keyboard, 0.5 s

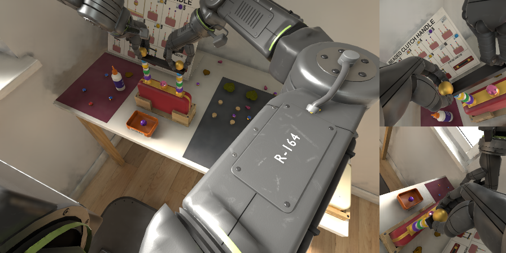R -12 390 425, 0 100 0, -100 0 4, 17, tips 12 24 104, 20 54 106, 5 54 104, -8 34 53, -18 33 48. L -124 391 474, 0 100 0, -24 0 -97, 17, tips 13 -25 103, 20 -56 105, 5 -54 104, -8 -34 53, -17 -33 49. Base. Camera 644, 4 87 50, 100 -4 0

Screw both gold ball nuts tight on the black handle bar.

R> a1 s1 e47 x17 thumb 1 -1 1 middle 0 -1 0 ring 0 0 -3 little 1 0 -3 L> a1 f1 e47 x16 thumb 1 -2 0 index 0 3 0 middle 0 2 0 ring 0 0 -1 little 0 0 -3
